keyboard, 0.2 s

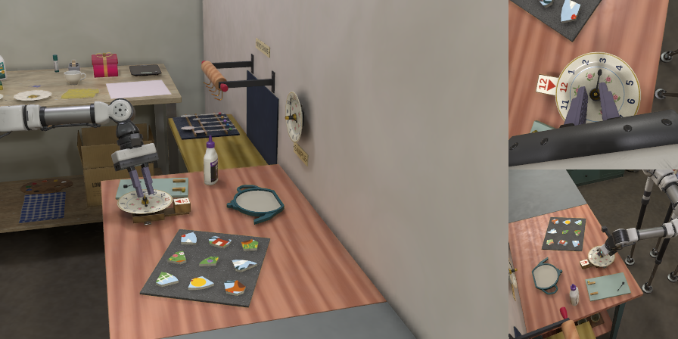R -286 671 1405, 29 87 -39, -80 0 -59, 20. Base. Camera 744, 0 39 92, 100 -1 0

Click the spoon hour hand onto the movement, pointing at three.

> f4
